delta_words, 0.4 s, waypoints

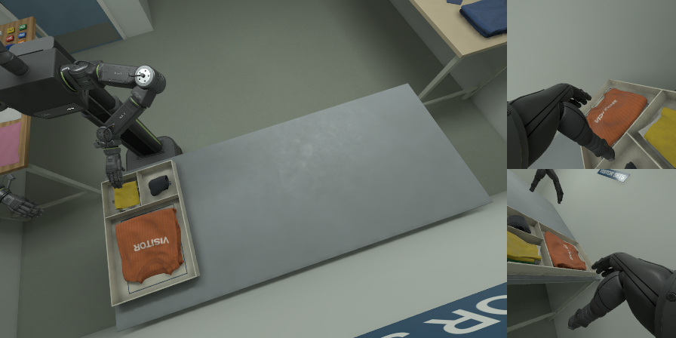R -1056 970 201, 35 92 -20, 80 -40 -45, 81, tips 13 -10 103, 18 89 104, 3 90 105, -11 90 103, -24 88 85. L -675 942 326, 2 94 -35, -7 35 93, 81, tips 13 11 103, 18 -89 104, 3 -90 105, -11 -90 102, -24 -88 86. Base. Camera 1187, -6 93 35, 100 7 0

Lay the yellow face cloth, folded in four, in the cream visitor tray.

R left 3 up 4 tipaway 0t500500500i500500501m500500500r500500500l500500500 L right 9 up 8 away 11 tipnear 1t500500500i500500500m500500500r500500500l500500500 B500500500
